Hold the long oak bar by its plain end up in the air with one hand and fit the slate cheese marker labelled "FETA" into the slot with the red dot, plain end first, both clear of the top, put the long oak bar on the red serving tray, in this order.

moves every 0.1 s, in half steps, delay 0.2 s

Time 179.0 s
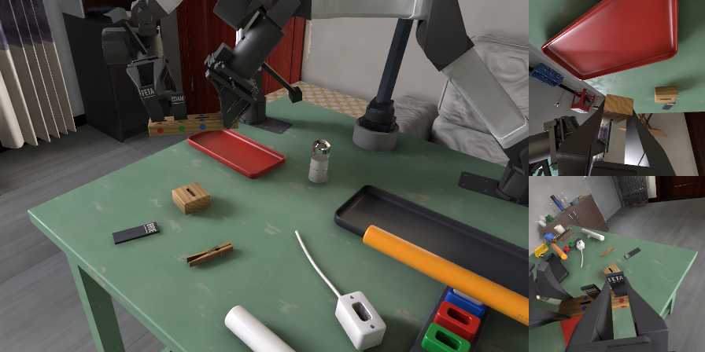C533 R449566423522543412403514482023 L481578427438578493514503401036

hold
hold
hold
hold
hold
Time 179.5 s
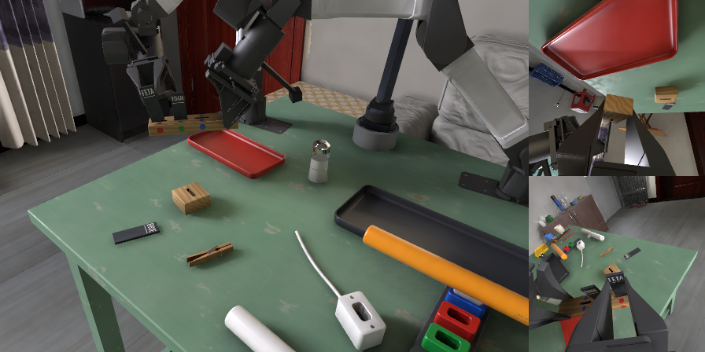C533 R449566423522543412403514482023 L481578427438578493514503401036

hold
hold
hold
R502500504498500506500
R504488504497500512500
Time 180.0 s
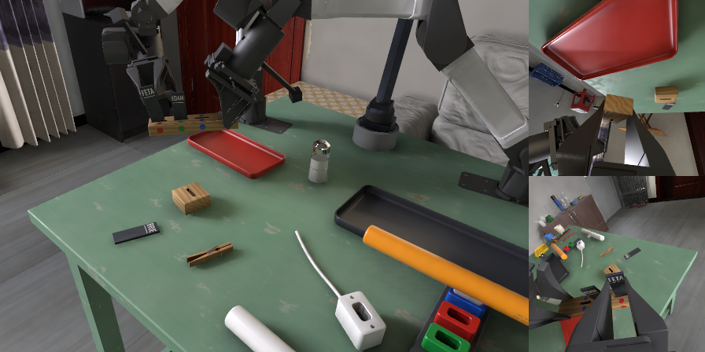C533 R449566423522543412403514482023 L481578427438578493514503401036

R508482505495500516500
R513480507495500518500
R515486509
R515498511499502508500
hold
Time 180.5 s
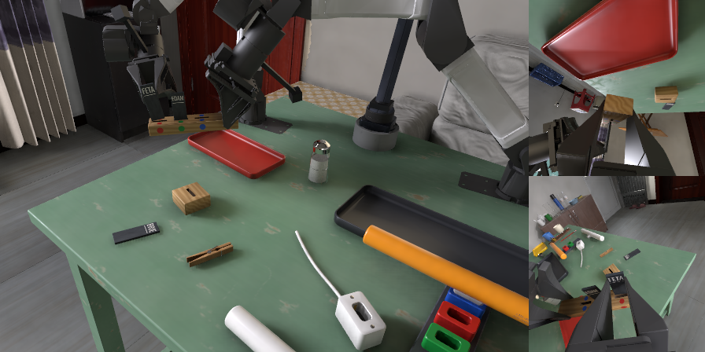C533 R449564423521542412402510482023 L481578427438578493514503401036

hold
R506504505
hold
hold
hold
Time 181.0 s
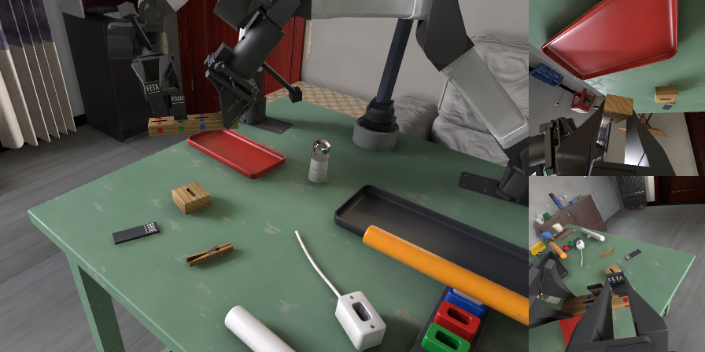C533 R451564424519542412402509483023 L481578427438578493514503401036

hold
hold
hold
hold
hold
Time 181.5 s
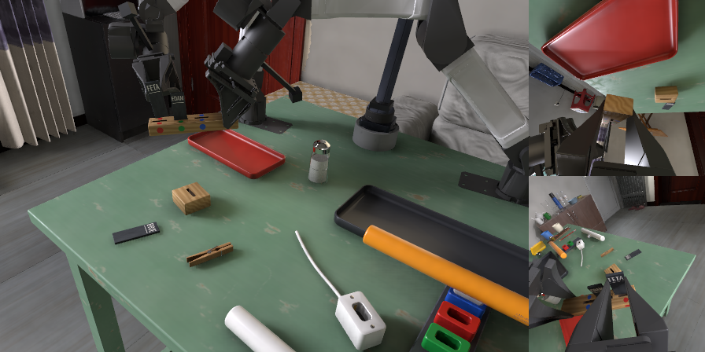C533 R451564424519542412402509483023 L481578427438578493514503401036

hold
hold
hold
hold
hold
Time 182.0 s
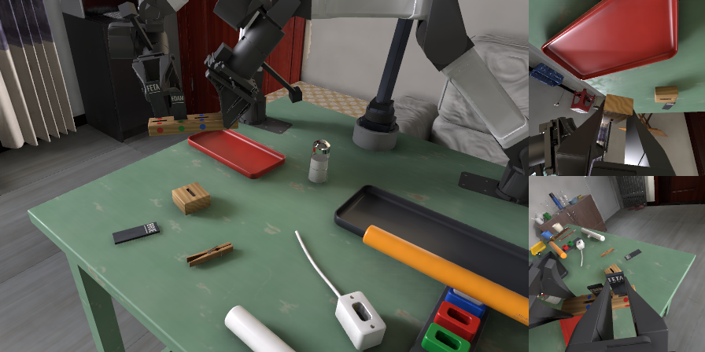C533 R451564424519542412402509483023 L481578427438578493514503401036

hold
hold
hold
hold
hold
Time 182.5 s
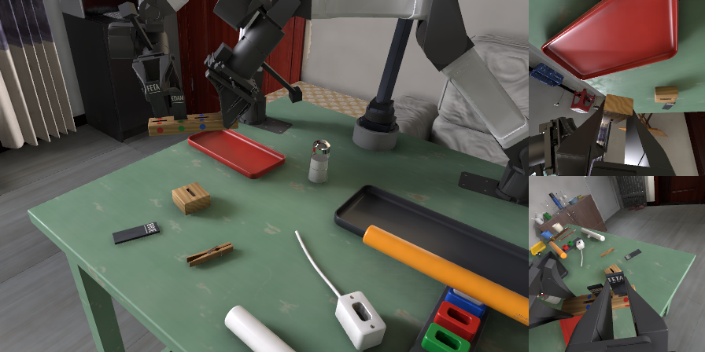C533 R451564424519542412402509483023 L481578427438578493514503401036

R500502504
R498510502500500500500
R492518503500502498500
R490522503
R488526503500502496500
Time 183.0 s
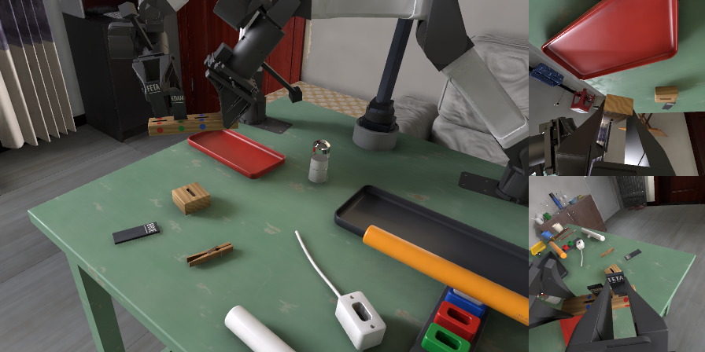C533 R451564424519543412402509483023 L481578427438578493514503401036

R488524503
R490522503
R494522502
R498524502
R498522502
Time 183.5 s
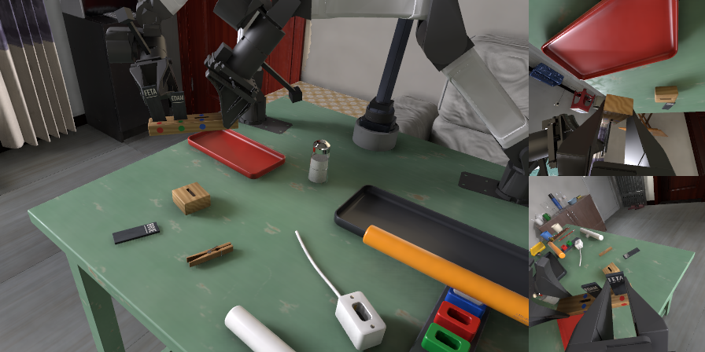C533 R449567424520543412402510483023 L481578427438578493514503401036

hold
hold
hold
hold
hold
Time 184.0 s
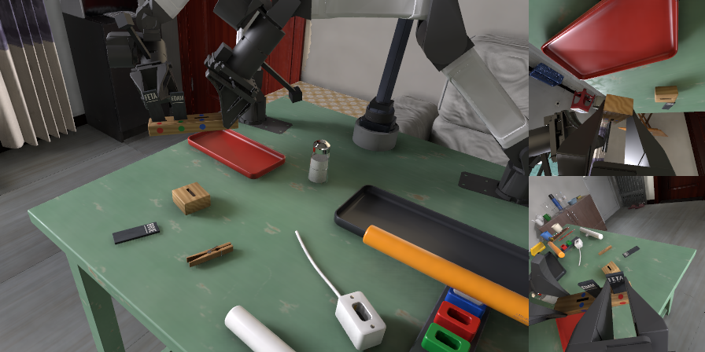C533 R449569424520542412402511483023 L481578427438578493514503401036

hold
R504510496505500512500
R511510491507498517500
R513514491510498521500
R511516493510498521500
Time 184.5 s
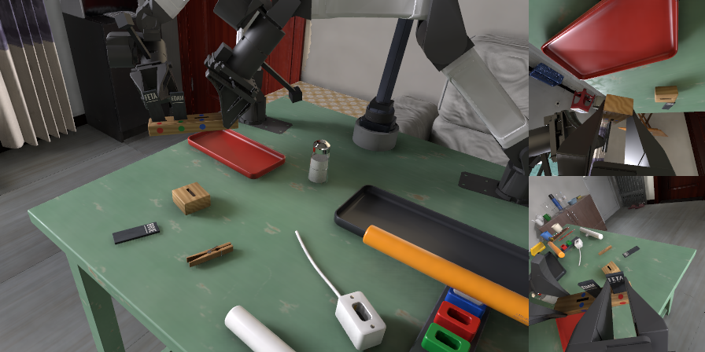C533 R450568424520542412402511483023 L481578427438578493514503401036

R508516495507500517500
R506520498505500512500
hold
R504516500
hold
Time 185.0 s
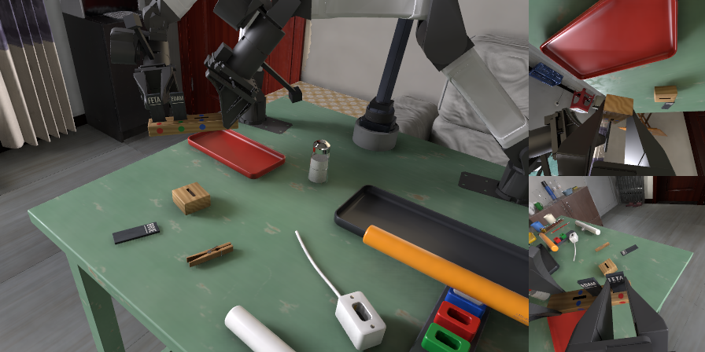C533 R451569423517546413402502482023 L481578427438578492515502401036

hold
hold
hold
hold
hold
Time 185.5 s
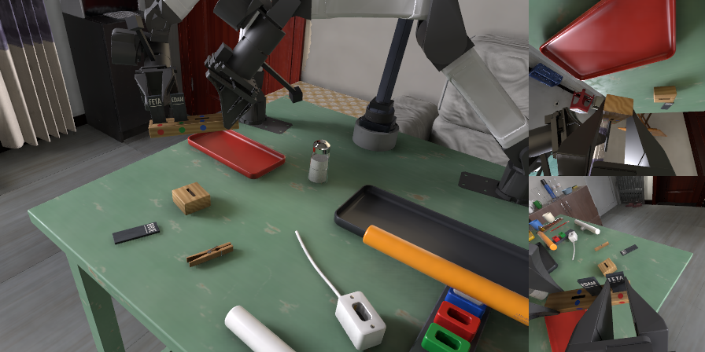C533 R451570423516546413402501482023 L481578426439578492515502401036

hold
hold
hold
hold
hold
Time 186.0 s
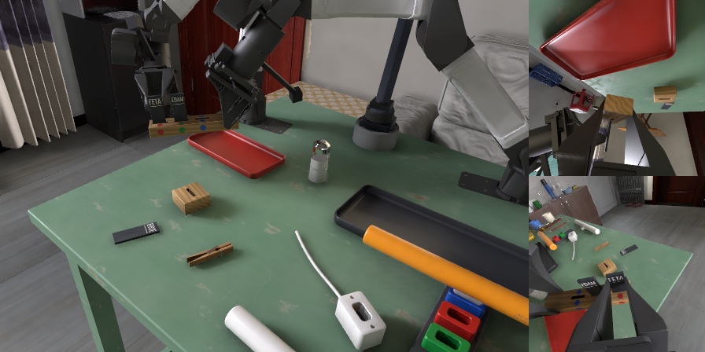C533 R451570423516546413402500482023 L481578426439578492515502401036

hold
hold
hold
hold
hold
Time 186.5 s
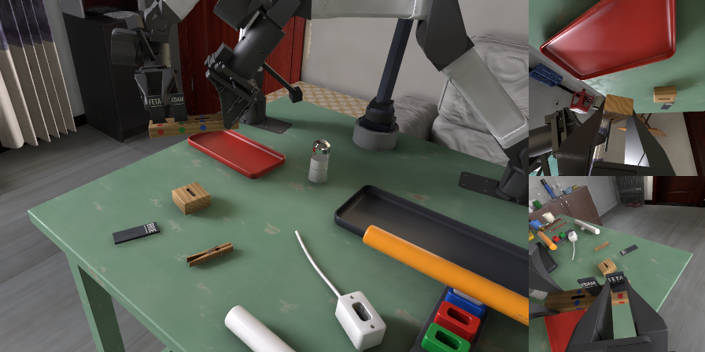C533 R451570423516546413402500482023 L481578426439578492515502401036

hold
hold
hold
hold
hold
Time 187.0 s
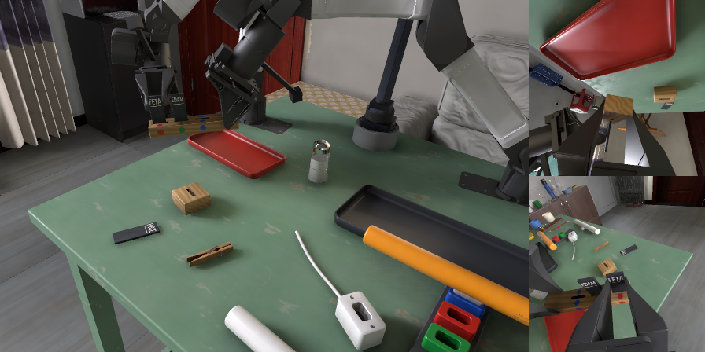C533 R451570423516546413402500482023 L481578426439578492515502401036

R504510500504502502511
hold
hold
hold
hold
